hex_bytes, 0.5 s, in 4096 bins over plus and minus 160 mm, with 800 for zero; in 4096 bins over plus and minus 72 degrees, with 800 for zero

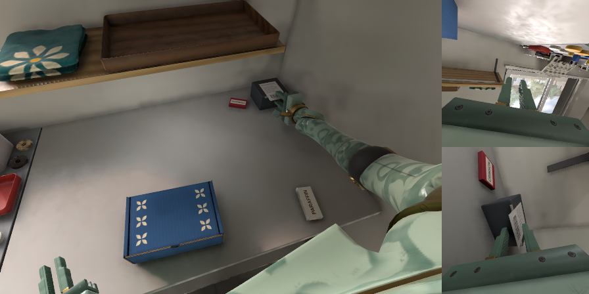R 231 547 690, -29 24 93, -6 -97 23, 30. L -338 490 78, -61 10 78, -79 1 -62, 16. Base. Camera 622, 0 78 63, 100 0 0

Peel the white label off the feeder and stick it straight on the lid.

7FF7FC806800800800FFF800800800800800800D9F800800800
